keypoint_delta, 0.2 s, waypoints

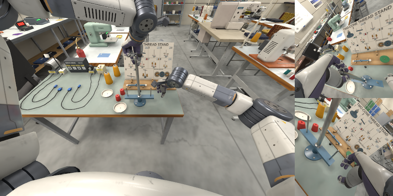R 88 456 450, 0 100 0, -29 0 96, 28, tips 15 25 124, 24 69 126, 6 68 125, -10 40 66, -21 39 60. L -54 245 463, 0 100 -1, 54 -1 -84, 7, tips 17 -34 124, 24 -55 125, 5 -57 125, -10 -41 58, -21 -41 52. Camera 558, 0 74 67, 100 0 0

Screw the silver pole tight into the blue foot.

R499500500500500504502500496t500500500i500500500m500500500r500500500l500500499 L498500499487500505513500500t497485495i498506498m500506498r499499499l500500499
